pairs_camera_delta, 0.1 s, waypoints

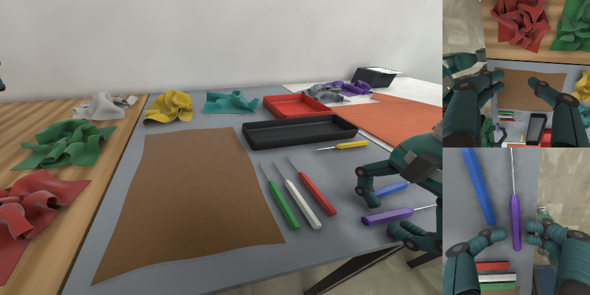R 258 112 252, 0 80 61, 20 59 -78, 26, tips 0 -22 129, 12 21 131, -12 21 131. L -222 -52 129, 0 80 61, -21 -59 78, 39, tips 0 29 145, 12 -28 146, -12 -28 146. Base. Head -12 38. Camera 248, 0 -79 -61

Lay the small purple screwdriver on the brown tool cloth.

R: position x=+0 y=+1 z=+1 rotation rx=+0.0 ry=+0.3 rz=+0.4 grip=+1 thumb thumb_x=+0 thumb_y=+0 thumb_z=+0 index index_x=+0 index_y=+0 index_z=+0 middle middle_x=+0 middle_y=+0 middle_z=+0 | L: position x=+1 y=+0 z=+0 rotation rx=+0.1 ry=+0.1 rz=+0.1 grip=+1 thumb thumb_x=+0 thumb_y=+0 thumb_z=+0 index index_x=+0 index_y=+0 index_z=+0 middle middle_x=+0 middle_y=+0 middle_z=+0 | base forward=+0 left=+0 turn_left=+0.0 | head pan=-0.8 tilt=-0.4
